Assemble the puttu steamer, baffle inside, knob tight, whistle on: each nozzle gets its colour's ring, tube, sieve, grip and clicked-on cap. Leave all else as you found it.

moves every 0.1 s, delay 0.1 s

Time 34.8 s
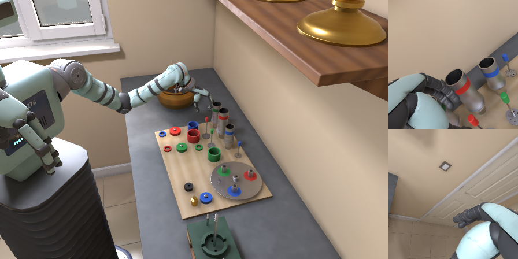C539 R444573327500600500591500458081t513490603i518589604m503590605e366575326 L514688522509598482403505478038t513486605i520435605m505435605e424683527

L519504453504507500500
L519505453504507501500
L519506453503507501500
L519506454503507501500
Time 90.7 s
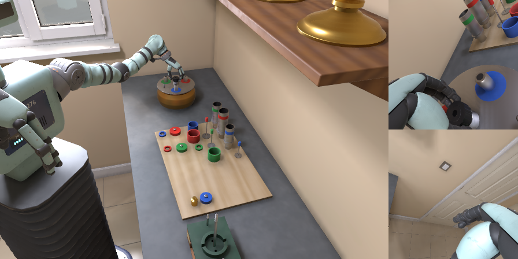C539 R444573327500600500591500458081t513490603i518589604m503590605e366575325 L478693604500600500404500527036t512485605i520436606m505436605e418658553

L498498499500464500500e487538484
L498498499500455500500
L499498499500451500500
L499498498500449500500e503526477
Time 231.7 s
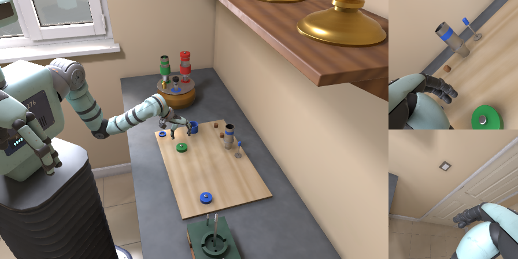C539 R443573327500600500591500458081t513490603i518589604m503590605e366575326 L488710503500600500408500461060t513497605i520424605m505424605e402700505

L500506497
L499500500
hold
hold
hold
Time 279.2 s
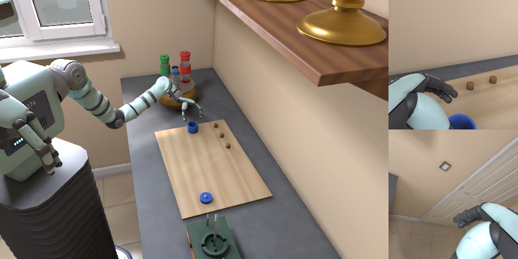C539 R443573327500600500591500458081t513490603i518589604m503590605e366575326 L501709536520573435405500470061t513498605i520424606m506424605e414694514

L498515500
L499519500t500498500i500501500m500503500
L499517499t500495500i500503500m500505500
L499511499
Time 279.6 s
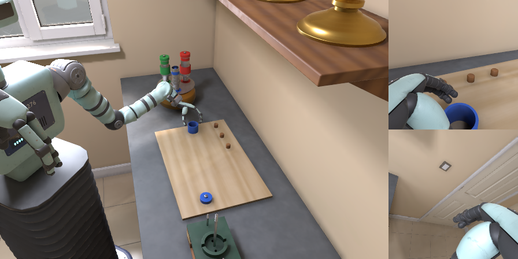C539 R443573327500600500591500458081t513490603i518589604m503590605e366575326 L501717536520573435404500470059t513497605i520425606m506425605e414695513

L499504500t500496500i500503500m500505500
Lt500496500i500504500m500505500
Lt500496500m500505500
Lt500496500i500504500m500505500
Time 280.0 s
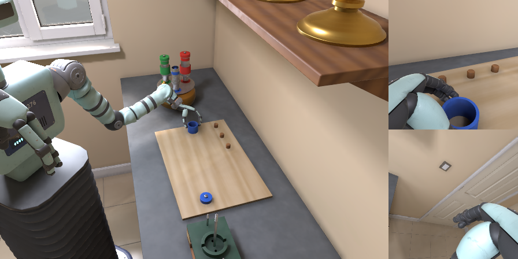C539 R444573327500600500591500458081t513490603i518589604m503590605e366575326 L501719536520573435405500470049t513492605i520429606m506431605e414695513

Lt500501500i500504500m499500500
Li500504500
Li500500499m500501500
L499493500t500494500i500501500m500504500
L498486500t501489500i499503500m500505499
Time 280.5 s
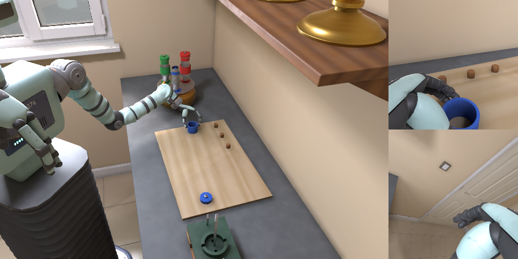C539 R443573327500600500591500458081t513490603i518589604m503590605e366575326 L501719536520573435405500470048t513493605i520433606m505431606e414695513

L497474503500499500500t501487499i499505500m500506499e501498502
L496463507500497500500t501489499
L493457512500494500500i500506499m500507498
L491455517500493500500t500489499
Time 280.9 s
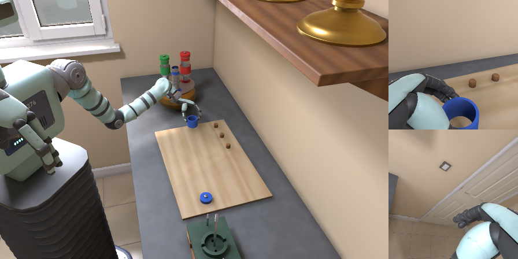C539 R444573327500600500591500458081t513490603i518589604m503590605e366575326 L500709537522573436405500468045t513490605i520432606m505432606e414694514

L489455520499492499500e499494516
L488456524499490499500e499493516
L488458526500489500500e498491519
L487459527500488500500e497490521
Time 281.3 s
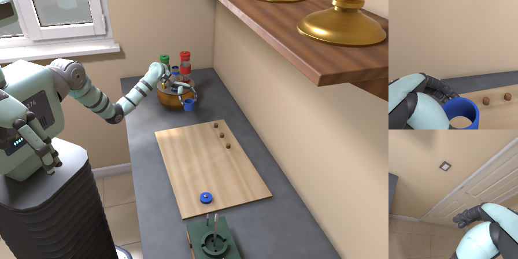C539 R443573327500600500591500458081t513490603i518589604m503590605e366575326 L496690546530573439410500456045t513491605i520434605m505433605e412692522

L485461528500488500500e497489521
L485462529500487500500
L485463530500487500500
L484464531500486499500
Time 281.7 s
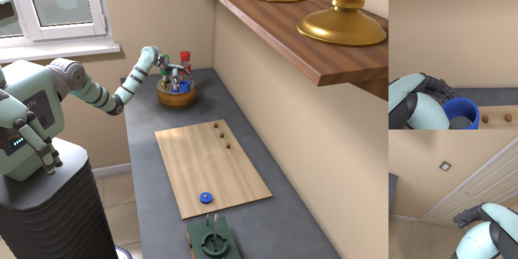C539 R444573327500600500591500458081t513490603i518589604m503590605e366575326 L491673559541573446420500439045t513491605i520434605m505433605e411687532

L483466532500485500500e498485519
L483468534500485500500e500484518
L483473535500485500500e498486516
L483480535500484500500e497489512
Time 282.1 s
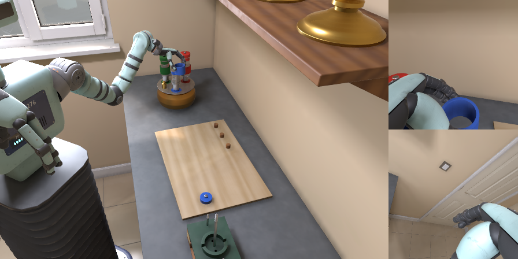C539 R443573327500600500591500458081t513490603i518589604m503590605e366575326 L485658574552573456436500424045t513491605i520434605m505433605e410680541

L484494530501486500500
L487506522501490500500
L493512512500494500500
L497512504
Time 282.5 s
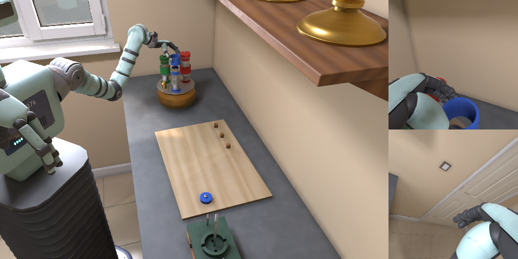C539 R444573327500600500591500458081t513490603i518589604m503590605e366575326 L479655588560573467452500412045t513491605i520434605m505433605e408677544

hold
L499500499
hold
hold
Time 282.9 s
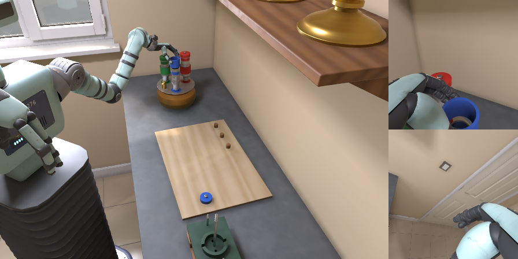C539 R444573327500600500591500458081t513490603i518589604m503590605e366575326 L479659589560573468454500411045t513491605i520434605m505433605e407679542

L496499498505500498500
L494500496508499496500
L494501495508499494500
L495502496506500494500
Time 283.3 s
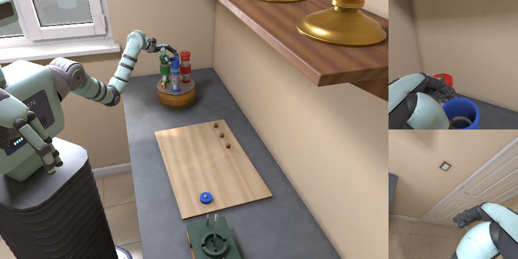C539 R444573327500600500591500458081t513490603i518589604m503590605e366575326 L477660589563573475455508411045t513491605i520434605m505433605e406682540

L499502499504500496500
L503500503501500499500
L504501504497501503500
L502502503495500505500
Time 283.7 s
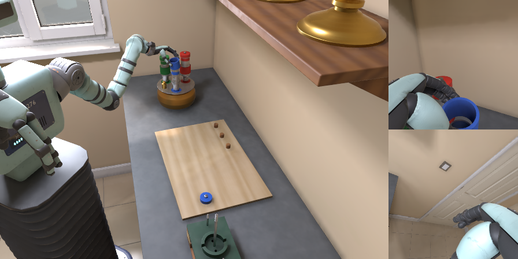C539 R443573327500600500591500458081t513490603i518589604m503590605e366575326 L478661589566571477455513412045t513491605i520434605m505433605e406685536

L500502502495500506500e505493506
L499502501495500506500m500505500
L499503500496500504500
L499502499497500503500
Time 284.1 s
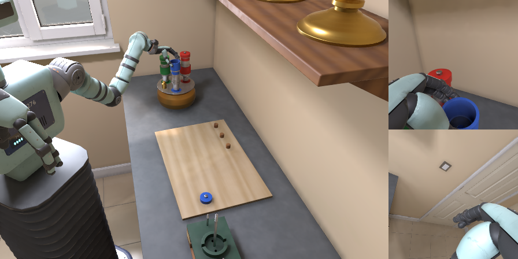C539 R444573327500600500591500458081t513490603i518589604m503590605e366575325 L479663590560575471454502411045t513491605i520433605m505433605e407682539

L498501499
hold
hold
hold
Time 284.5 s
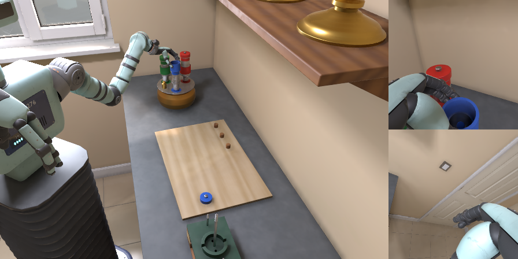C539 R444573327500600500591500458081t513490603i518589604m503590605e366575325 L479665590558576470454500411045t512491605i520433605m505433606e407681540

L499506499
L499516499
L498519500
L498519500
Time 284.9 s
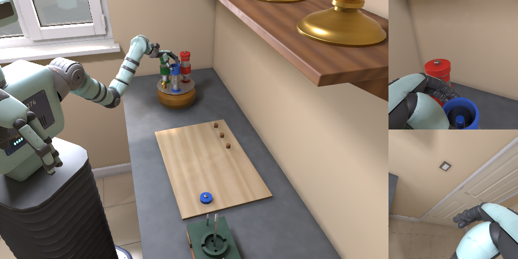C539 R444573327500600500591500458081t513490603i518589604m503590605e366575325 L479670589558576470454500411045t512491605i520433605m505433606e406683538

L498520499
L499518499
L499512500
L498506500t501491499i499504500m500505499
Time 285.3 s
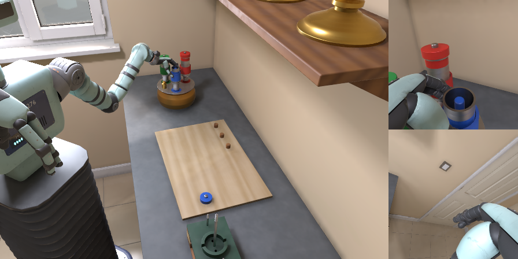C539 R444573327500600500591500458081t513490603i518589604m503590605e366575325 L479678589558576470454500411045t512491605i520433605m505433606e405687534

Lt500497500i500501500m500502500
Lt500501500i500499500m500499500
Lt500501500i500499500m500498500
Lt500502500i500498500m500498500
Lt500502500i500498500m500497500
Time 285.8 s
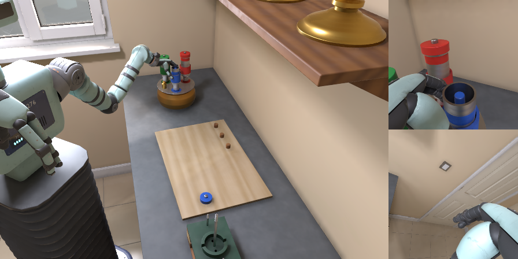C539 R444573327500600500591500458081t513490603i518589604m503590605e366575325 L479680589558576470454500411049t513493605i520432605m505431606e404687534

Lt500505500i500494500m500493500
Li500493500
Lm500495499
Lm500498499
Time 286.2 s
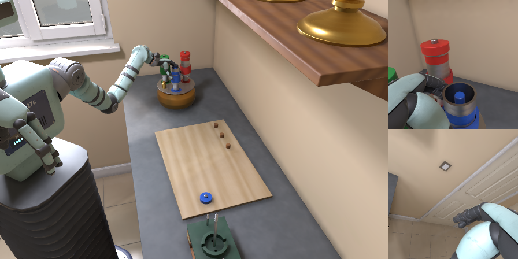C539 R444573327500600500591500458081t513490603i518589604m503590605e366575325 L479680590558576470454500411059t513497605i520425605m505425606e404687534

hold
hold
L499492499
L499483499e506495505
L499472499
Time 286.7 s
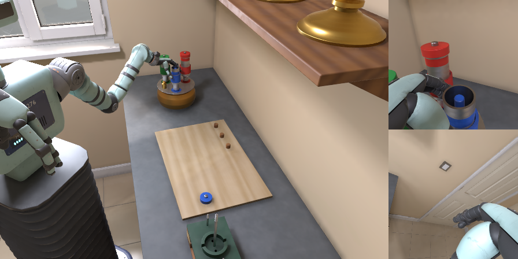C539 R444573327500600500591500458081t513490603i518589604m503590605e366575325 L479678589558576470454500411061t513498605i520424605m505424605e404687534

L501463497500501500500
L507467487502504501500
L514476476504507501500
L521487465505511501500
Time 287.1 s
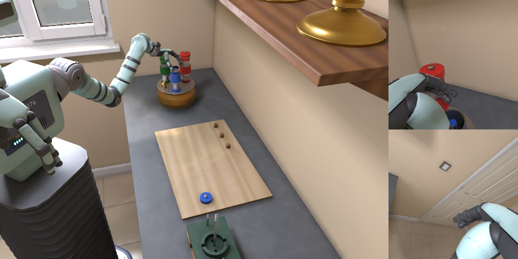C539 R443573327500600500591500458081t513490603i518589604m503590605e366575326 L481665586556577469451501413061t513498605i520424605m505424605e407682539

L525495457506513502500t500498500i500502500m500502500e513502491
L526500453507514502500t500497500i499502500e513505487
L524504452507514501500t500493500i499504500m500504500e510506487
L522507452506515501500t500499500i500501500m500501500e508507487
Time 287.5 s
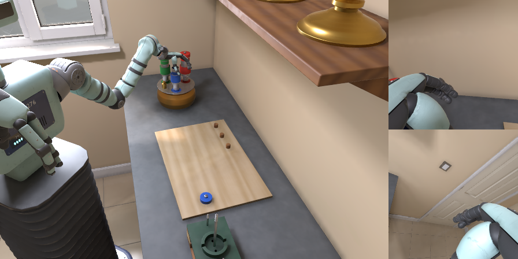C539 R444573327500600500591500458081t513490603i518589604m503590605e366575325 L492664567548582467435508425058t513496605i520426605m505425605e412683536

L520508452506515502500e508506487
L519510452506514502500e508506486
L518512451506514502500e508506485
L516513450506515502500e507506485
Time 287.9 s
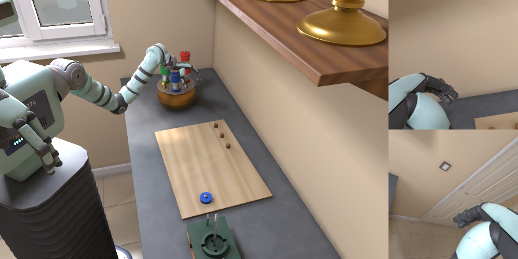C539 R443573327500600500591500458081t513490603i518589604m503590605e366575326 L501669545538586467420512441056t513495605i520427605m505426605e416685530

L516512451507515501500e508505485
L514513451507514501500
L513514450506514502500
L512514450506514502500
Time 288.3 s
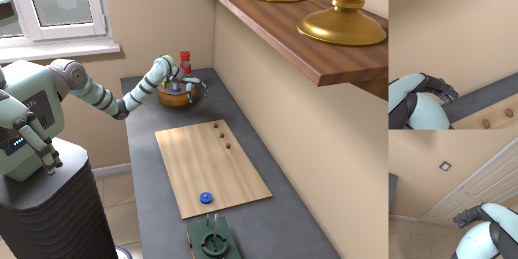C539 R444573327500600500591500458081t513490603i518589604m503590605e366575325 L508676523528591469409515462056t513495605i520427605m505426605e419688523

L510514450506514502500
L509515451506514502500
L509516451506514502500
L507516450506514502500e510502480
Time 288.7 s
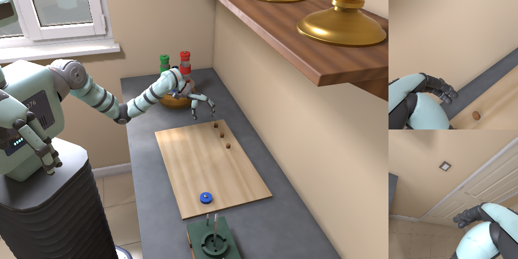C539 R443573327500600500591500458081t513490603i518589604m503590605e366575326 L513683501519595474402515484056t513495605i520427605m505426605e423689517

L506516450506514502500
L505516449506514501500
L503517450507513501500
L502517450506513502500
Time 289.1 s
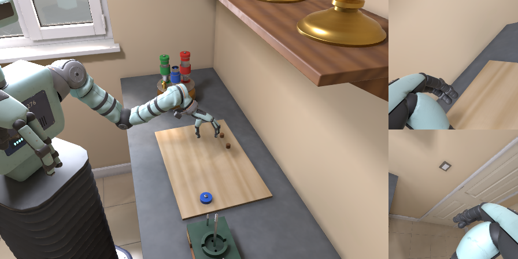C539 R444573327500600500591500458081t513490603i518589604m503590605e366575325 L516691478511597481401512506056t513495605i520427605m505426605e427690508

L501517450506514502500
L500518450506514502500
L499519450506513502500
L497519450506513501500
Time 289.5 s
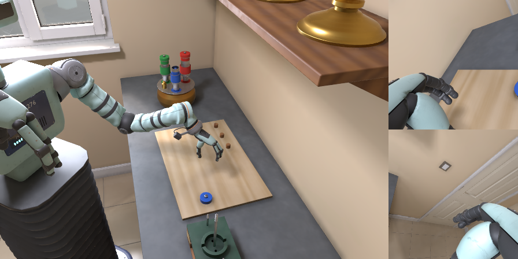C539 R443573327500600500591500458081t513490603i518589604m503590605e365575325 L517700456504599489404507527056t513495605i520427605m505426605e432689499

L495518452506512501500
L495517457505511502500
L495516464504510501500
L495513475502507501500
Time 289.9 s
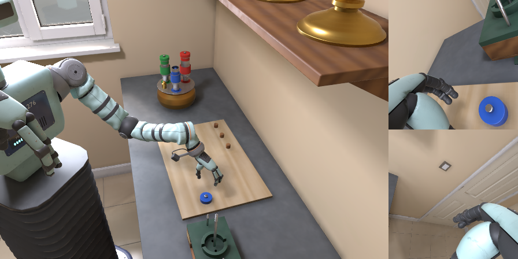C539 R443573326500600500591500458081t513490603i518589604m503590605e365575325 L515709436501600498410501545056t513495605i520427605m505426605e436687489

L496509486501504501500
L497504494
hold
hold
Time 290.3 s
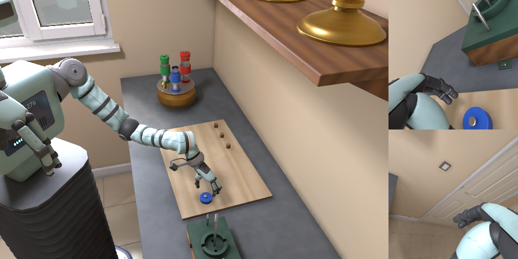C539 R443573326500600500591500458081t513490603i518589604m503590605e365575325 L514713430500600500413500549056t513495605i520427605m505426605e437686485

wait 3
L500498501
L500499502
hold
hold
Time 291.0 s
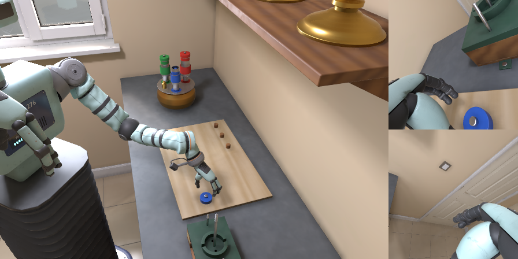C539 R443573326500600500591500458081t513490603i518589604m503590605e365575325 L514713430500600500413500549056t513495605i520427605m505426605e437686485

hold
L499503500
L499509500
L499517501
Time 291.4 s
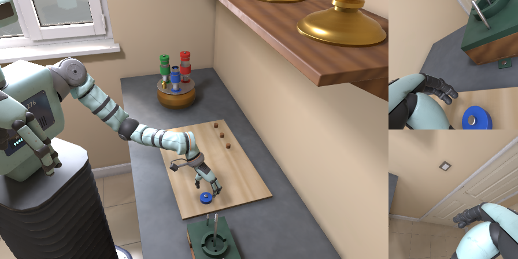C539 R443573327500600500591500458081t513490603i518589604m503590605e365575325 L514715430500600500413500549056t513495605i520427605m505426605e437686485

L499521501t500498500i500503500m500503500
L499518501t500496500i500505500m500505500
L499512501i500505500m500505500
L499506501t500496500i500505500m500505500
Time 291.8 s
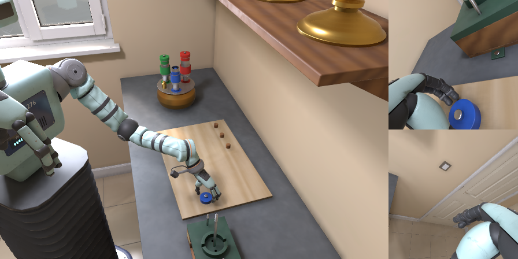C539 R443573327500600500591500458081t513490603i518589604m503590605e365575325 L514723430500600500413500549051t513493605i520430605m505429605e435687486

Lt500496500i500505500m500505500
Lt500496500i500505500m500505500
Lt500496500i500505500m500505500
L499497501t500501500i500499500m500505500
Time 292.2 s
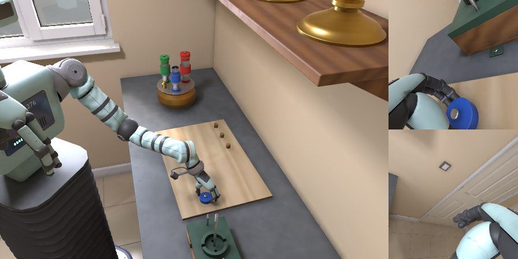C539 R443573327500600500591500458081t513490603i518589604m503590605e365575325 L514724430500600500413500549043t513490605i520435605m505435605e435687486

L499492501t500495500i499502500m500501500
L498485504t501489499i499504499m500502499
L496479516500498499500t501484498i499507499m500504498
L493477529500497500500m500506498
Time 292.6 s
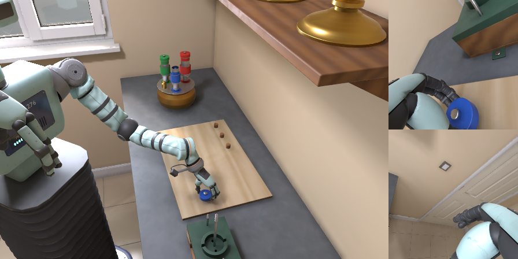C539 R443573326500600500591500458081t513490603i518589604m503590605e365575325 L513720432500600500413500549041t513489605i520435605m505435605e435687486

L491475539500496500500t501486498i499509499m500508499
L490474546500495500500
L489475548500495500500
L489476548500495500500
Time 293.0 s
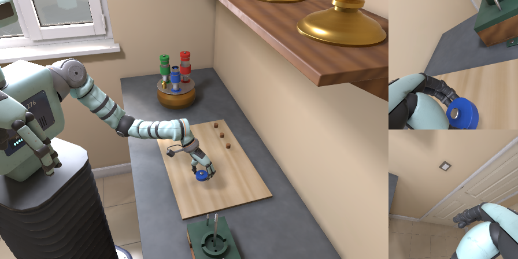C539 R443573327500600500591500458081t513490603i518589604m503590605e365575325 L510710449501600500410501543040t513489605i520436605m505436606e431690496

L489477549500495501500
L488477549500495501500
L488477549501495500500
L489477549501495500500
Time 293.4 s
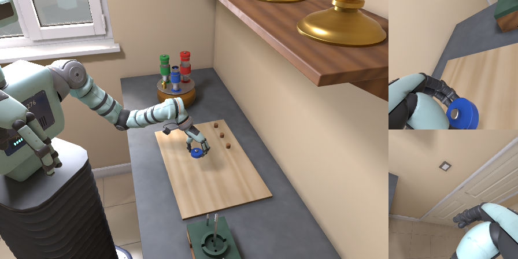C539 R443573327500600500591500458081t513490603i518589604m503590605e365575325 L505700471501600499407501536040t513489605i520436605m505436606e426691508

L489477549500495501500
L489478549500495501500e493494524
L489479550500495500500e492493524
L488479550501495500500e491491526
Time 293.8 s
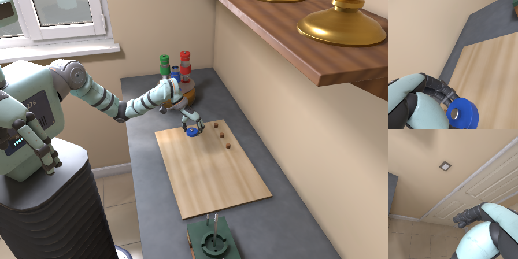C539 R443573327500600500591500458081t513490603i518589604m503590605e366575325 L500691492500600499404501529040t513489605i520436605m505436606e422688519

L488478549501495501500e492489526
L488479549500495501500
L488479549500495500500
L488479549500495500500
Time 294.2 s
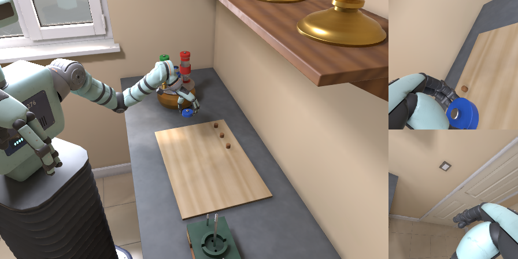C539 R443573327500600500591500458081t513490603i518589604m503590605e366575326 L495682514500600499402500522040t513489605i520436605m505436606e418684531

L489480549501495500500e491487520
L489481549501494500500e492488517
L488481549500494500500e492486518
L488481549501495500500e493486517
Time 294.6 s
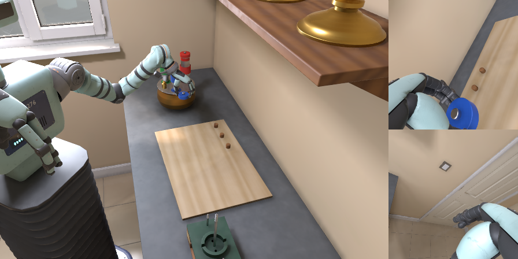C539 R443573327500600500591500458081t513490603i518589604m503590605e366575326 L491674536500600499401500514040t513489605i520436605m505436606e413678541

L488482549501495500500e494485515
L488483549500495500500e495485514
L487483549501495500500e497485513
L487485549501494500500e499485511
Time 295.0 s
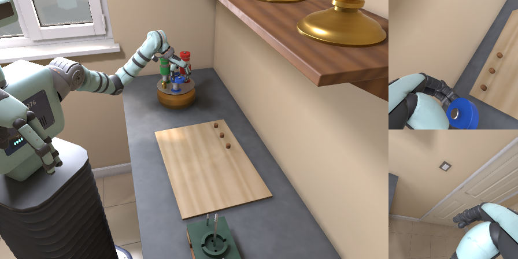C539 R444573327500600500591500458081t513490603i518589604m503590605e366575326 L486667558500600499400501507040t513489605i520436605m505436606e410671548

L488487548501494500500e500485510
L488489547501495500500e502485509
L489493542501496500500e503488506
L491497535501496500500e504491504
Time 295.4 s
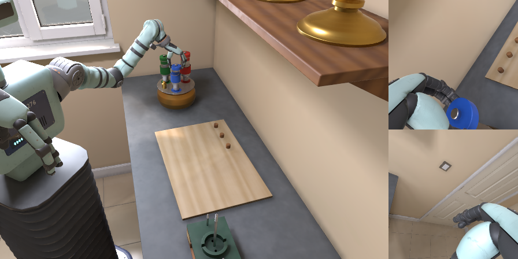C539 R444573327500600500591500458081t513490603i518589604m503590605e366575326 L481662580501600499400501499040t513489605i520436605m505436606e410665553

L494504524501497501500
L496507513501498501500
L497504505
Lt500485498i500507499m500507498
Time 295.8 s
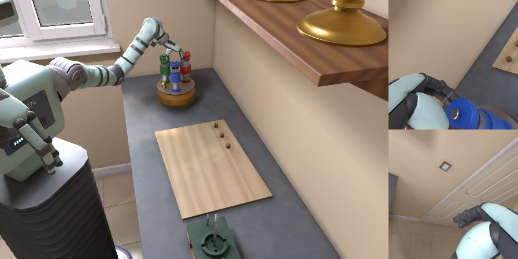C539 R444573327500600500591500458081t513490603i518589604m503590605e366575326 L479664589500600499400500495040t513489605i520436605m505436606e411662554

hold
hold
hold
hold
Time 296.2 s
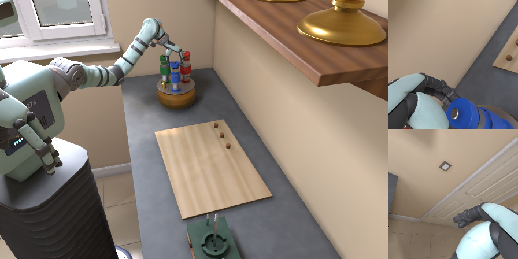C539 R444573327500600500591500458081t513490603i518589604m503590605e366575326 L479664589500600500400500495040t512489605i521436605m506436606e411663553

L498498498
hold
hold
hold
L498499498504500494500
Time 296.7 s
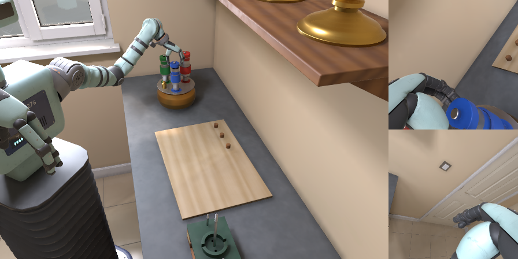C539 R444573327500600500591500458081t513490603i518589604m503590605e366575326 L479664589500600500400500495040t512489605i521436605m506436606e411663553

L497500496508500489500
L495501496508500489500
L495502497507500491500
L498502500504500494500
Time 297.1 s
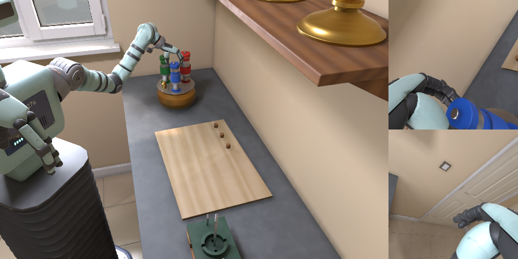C539 R444573327500600500591500458081t513490603i518589604m503590605e366575326 L478665588514599510401514496040t512489605i521436605m506436606e408670549

L501500502t502485498
L502499502
L503499502500500501500
L502500501498500503500
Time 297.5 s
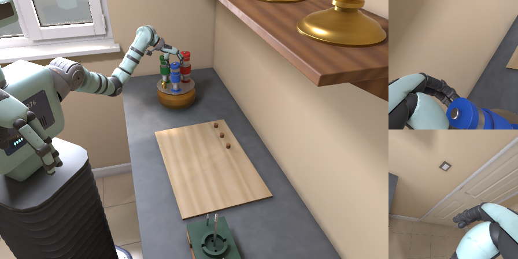C539 R444573327500600500591500458081t513490603i518589604m503590605e366575326 L479666589517598512402517496040t513489605i521436605m506436605e408673547

L500501501495500506500
L499501501494500508500
L499501500494500508500e506488506
L499501499495500506500
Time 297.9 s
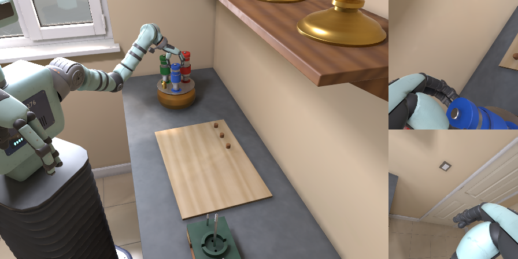C539 R444573327500600500591500458081t513490603i518589604m503590605e366575326 L480667589507600505400507495040t513489605i521436605m506436605e410669550

L498501499497500504500
hold
hold
hold
